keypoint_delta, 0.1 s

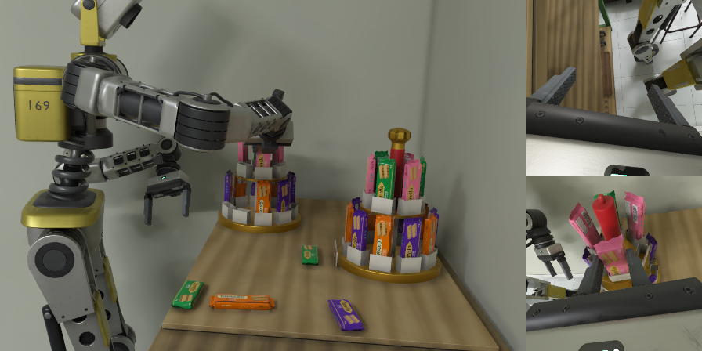R 12 221 1395, -8 50 86, 100 0 10, 35. L -247 434 1479, 7 78 -62, -89 32 31, 110. Base. Camera 1292, 1 20 98, 100 -4 0

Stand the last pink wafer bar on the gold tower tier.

R500500500489500499511500501 B500500500
